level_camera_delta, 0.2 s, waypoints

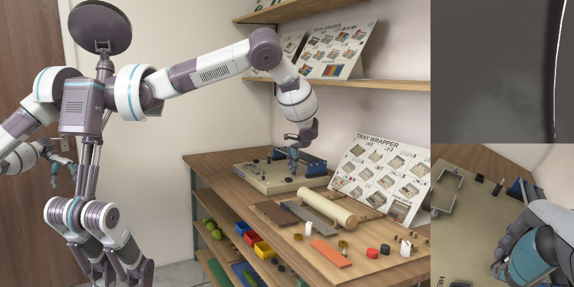R 372 481 1440, -2 100 3, -3 -3 100, 8, tips 22 43 153, 30 70 155, 6 73 154. L -773 553 1471, 17 89 -43, -98 19 2, 93, tips 21 -1 153, 30 -115 154, 6 -115 154. Base. Camera 1397, -1 24 97, 100 2 0

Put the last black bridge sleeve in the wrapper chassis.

R500505500500500500492t501512496i499493498m501497499 L500500500500500500501t500500500i500500500m500500500 B500500500
